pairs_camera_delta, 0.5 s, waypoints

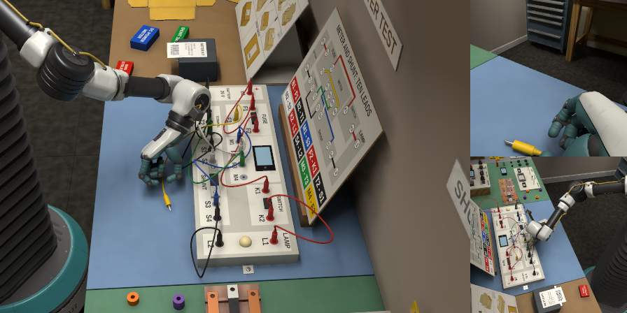R -171 70 1510, 13 97 21, -94 19 -27, 8, tips 18 30 106, 18 64 108, 7 43 75, -10 40 66, -22 39 59. Base. Camera 1131, 3 -72 -69

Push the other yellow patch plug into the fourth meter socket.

position x=+7 y=+28 z=-3 grip=+1 thumb thumb_x=+0 thumb_y=+0 thumb_z=+0 index index_x=+0 index_y=+0 index_z=+0 middle middle_x=+0 middle_y=+0 middle_z=+0 ring ring_x=+0 ring_y=+1 ring_z=-1 little little_x=+0 little_y=+0 little_z=+0 | base forward=+0 left=+0 turn_left=+0.0
